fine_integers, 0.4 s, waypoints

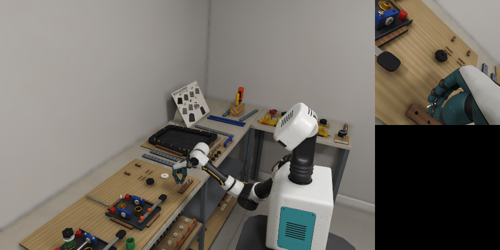R 565 -347 874, 0 0 -100, 100 0 0, 2, tips 15 37 125, 24 54 126, 6 54 126, -10 41 60, -22 41 55. Base. Camera 58 801 1773, 35 -84 -42, -92 -39 2
56524,-34687,87374,-22205,-22220,26,195,1465,3701,12458,2404,5354,12586,622,5439,12554,-971,4113,6022,-2174,4053,5456,0,0,0

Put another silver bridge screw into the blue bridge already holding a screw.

66974,-21856,89611,-17423,-26127,-70,0,1577,4261,12285,2344,5019,12476,632,5142,12443,-975,4127,6015,-2132,4027,5486,15,-9,0
